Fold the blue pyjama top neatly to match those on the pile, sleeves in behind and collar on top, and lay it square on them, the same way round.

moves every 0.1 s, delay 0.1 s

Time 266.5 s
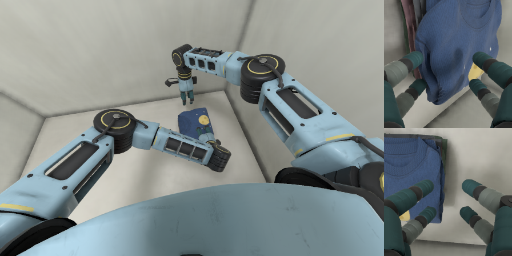C560 R494622368502600492478509597030t519477631i519523631m481523631r481477631e543550317 L513635321485570570484429568054t519535631i519465631m481465631r481535631e451569290

L497500507
L498500507
L498500507
L498499507
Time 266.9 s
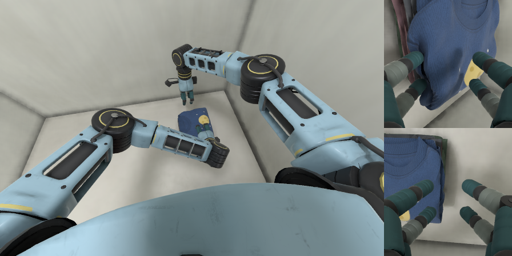C560 R494622368502600492478509597030t519477631i519523631m481523631r481477631e543550317 L512635324485570570484428568054t519535631i519465631m481465631r481535631e450568291

L498499506
L498499505
L498500504
L498500503
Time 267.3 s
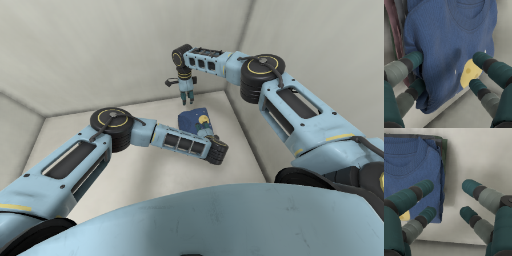C560 R494622368502600492478509597030t519477631i519523631m481523631r481477631e543550317 L512635326485570570484429568054t519535631i519465631m481465631r481535631e449568291

hold
hold
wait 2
L500499498
L500499497
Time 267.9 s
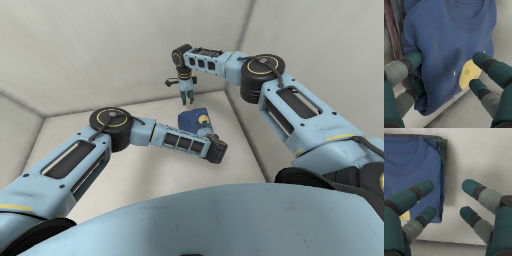C560 R494622368502600492478509597030t519477631i519523631m481523631r481477631e543550317 L511635327485570570484429568054t519535631i519465631m481465631r481535631e449568291

L501499495
L501500493
L501500492
L501500491
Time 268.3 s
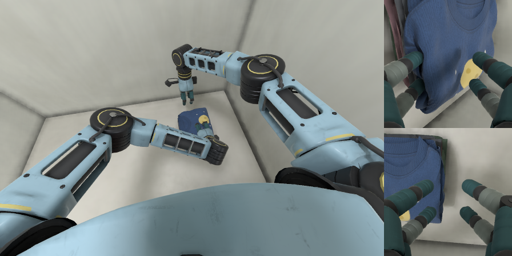C560 R494622367502600492478509597030t519477631i519523631m481523631r481477631e543550317 L512635325485570570484428568054t519535631i519465631m481465631r481535631e449568291

L502499490
L502499490
L502499489
L502499489
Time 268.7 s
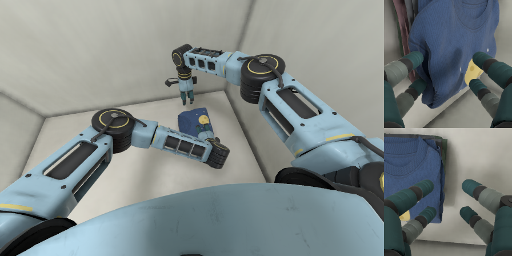C560 R494622368502600492478509597030t519477631i519523631m481523631r481477631e543550317 L512634322485570570484428568054t519535631i519465631m481465631r481535631e450569291

L502499489
L502498489
L502498488
L502497487
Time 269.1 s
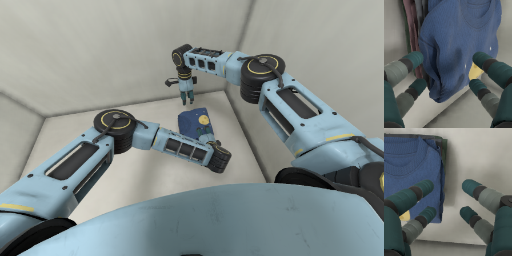C560 R494622368502600492478509597030t519477631i519523631m481523631r481477631e543550317 L513634319485570570484428568054t519535631i519465631m481465631r481535631e451569290

L502497487
L502497488
L502498489
L501498491
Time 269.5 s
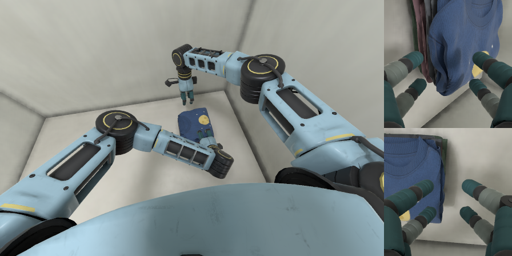C560 R494622368502600492478509597030t519477631i519523631m481523631r481477631e543550317 L514633315485570570484428568054t519535631i519465631m481465631r481535631e452570290

L501499493
hold
hold
hold
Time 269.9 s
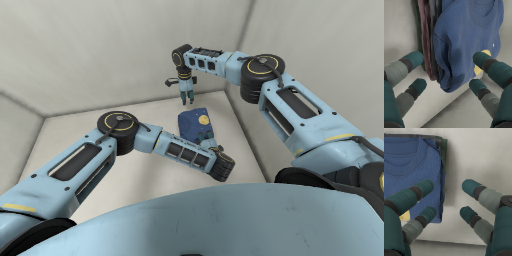C560 R494622368502600492478509597030t519477631i519523631m481523631r481477631e543550317 L514633313485570570484428568054t519535631i519465631m481465631r481535631e452570290

hold
Rt500489500i500511500m500512500r500488500 L498498499t500512500i500488500m500488500r500512500
R500498498t500477500i500523500m500524500r500476500 L497497498499500500500t500524500i500477500m500476500r500524500
R500496498t500467500i500533500m500534500r500466500 L495495497497501500500t500527500i500471500m500471500r500529500
R500493497t500469500i500534500m500534500r500466500 L493493496496501499500t500519499r500521499
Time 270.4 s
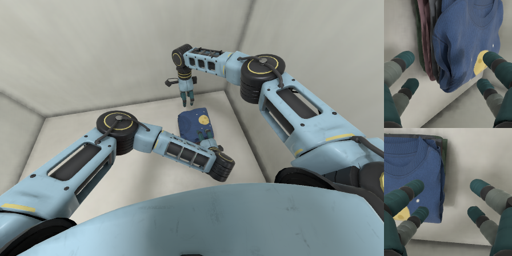C560 R494622368502600492478509597060t519461632i519537632m481537632r481462632e543550317 L514633313485570570484429569086t519552632i519450632m481450632r481550632e452570290

R499491496i500523499m500523499r500477499 L489491495494501499500e486486507
R499490495t500490499 L486489493493502499500e484480509
R498488495 L482487492491502499500t500501500e477479509
R497486494 L479485491489502498500e470482507
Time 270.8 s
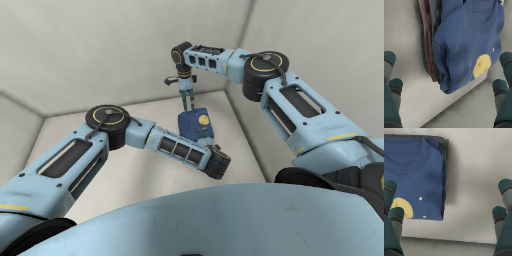C560 R493619367502600492477509597112t519434631i519565631m481565631r481435632e544548317 L510630311487575565485434574112t519566631i519434631m481434631r481565631e448566292

R496485493500501500500 L476484491488503498500
R495486492 L473485491488503498500
R495487491500501500500 L470487491488503498500
R494488491500502500500 L469489491488503498500
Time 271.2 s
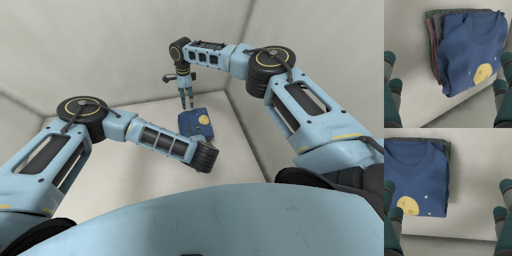C560 R492614365502600492478508597112t519433631i519565631m481566631r481434632e546546318 L502625308492584554486445582112t519566631i519434631m481434631r481566631e437560294

R493489490 L468491491488504499500
R492490489499502500500 L467492491489505499500
R490491488499502500500 L464494492489507500500
R489491487500503500500 L462494494490508500500
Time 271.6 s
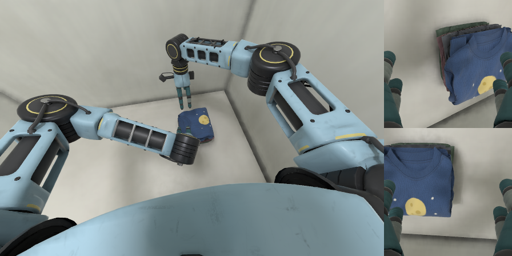C560 R490611362502600492480509598112t519433631i519565631m481566631r481434632e547544318 L492622305496590543490457590112t519566631i519434631m481434631r481566631e422557292

R487492485500503500500 L459495496490509500500
R485492484500504500500 L458496496490510500500
R483493483500504500500 L456496497490511501500
R483493483500504500500 L456497498491512501500
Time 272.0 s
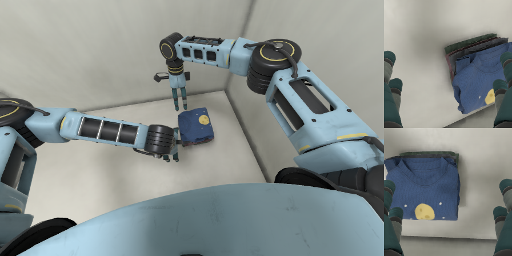C560 R485608358502600492484508598112t519433631i519565631m481566631r481434632e546542318 L478621304500595532500468595112t519566631i519434631m481434631r481566631e406553285

R482494482500504501500e491494498 L455497498492513501500
R482494482500505501500 L455497498492513501500
R483495482500505500500 L455497497493512501500
R484496482499505500500 L456497497494511501500
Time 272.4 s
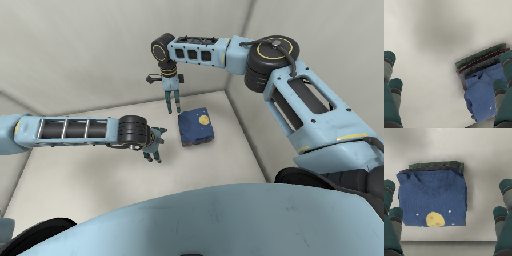C560 R479607352501600492489508599112t519433631i519565631m481566631r481434632e544541317 L463620303504597523515477596112t519566631i519434631m481434631r481566631e391549273

R484496482499505500500 L456497496496511501500
R485497482500505501500 L457497495497511501500
R485497481500505500500 L457498494497511501500
R486497481500505500500 L457498494497510501500
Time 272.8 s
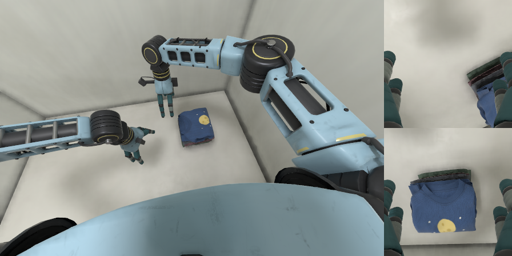C560 R473606346501600491495509600112t519433631i519565631m481566631r481434632e541540317 L448619302506598517527482594112t519566631i519434631m481434631r481566631e381546259

R486497481500505500500 L457498493498510501500
R486497480500506501500 L457498493498510501500
R486498480500506501500 L458498493499511502500
R487498481500506500500 L459498493499510502500
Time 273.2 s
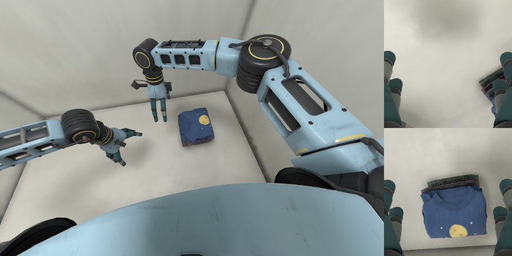C560 R468605340500600492502508600112t519433631i519565631m481566631r481434632e539539316 L433619300507599514539485591112t519566631i519434631m481434631r481566631e375545244

R488499482500505500500 L463498494499509502500
R490499484500505500500 L467498494499508501500
R492499487 L474499495499507501500
R495499490500503500500 L479499496500505501500
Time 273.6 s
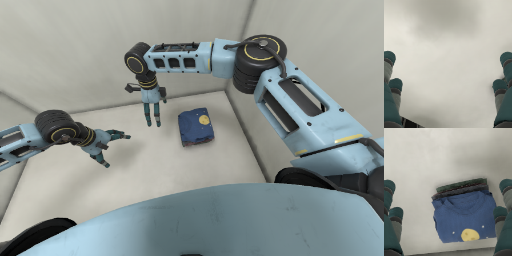C560 R464605335500600492508508599112t519433631i519565631m481566631r481434632e536539316 L420618298508599512549486586112t519566631i519434631m481434631r481566631e374545232

R497499492500502500500 L486499497500503501500
R498499494 L491499498500502501500
R499499496500501501500
hold
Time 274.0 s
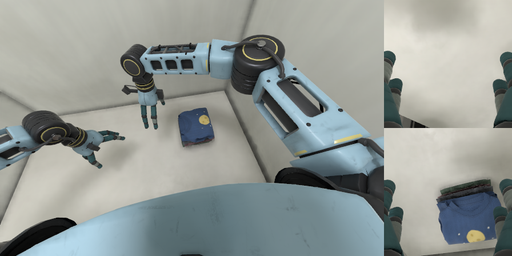C560 R462605332500600492510508599112t519433631i519565631m481566631r481434632e535539315 L415618297508599511552486584112t519566631i519434631m481434631r481566631e374545227

hold
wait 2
R502500499
R503500500 L502499499
hold
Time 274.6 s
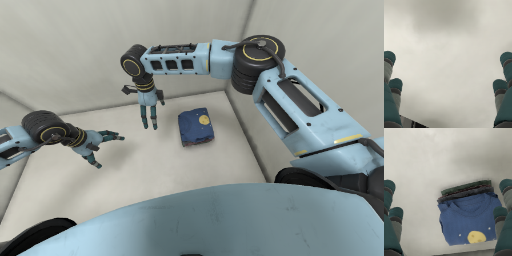C560 R462605332499600492511509599112t519433631i519565631m481566631r481434632e535539315 L415618297507599511552487584112t519566631i519434631m481434631r481566631e374545227

hold
R502499499
hold
hold
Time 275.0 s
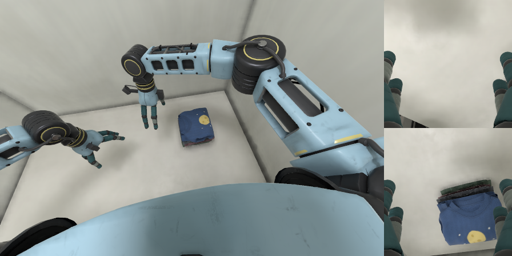C560 R462605332499600492511509599112t519433631i519565631m481566631r481434632e536539315 L415618297507599511552487584112t519566631i519434631m481434631r481566631e374545227

hold
hold
hold
hold
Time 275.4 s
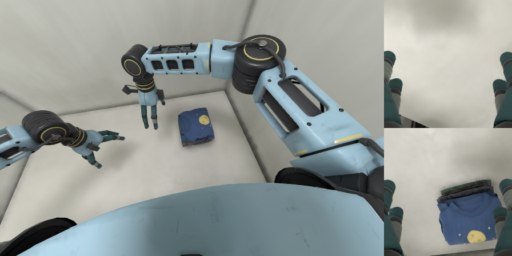C560 R462605332499600492511509599112t519433631i519565631m481566631r481434632e536539315 L415618297507599511552487584112t519566631i519434631m481434631r481566631e374545227

hold
hold
hold
hold
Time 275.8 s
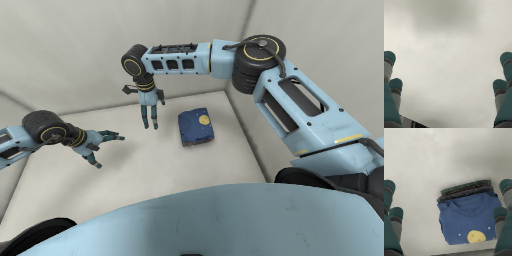C560 R462605332499600492511509599112t519433631i519565631m481566631r481434632e536539315 L415618297507599511552487584112t519566631i519434631m481434631r481566631e374545227

done
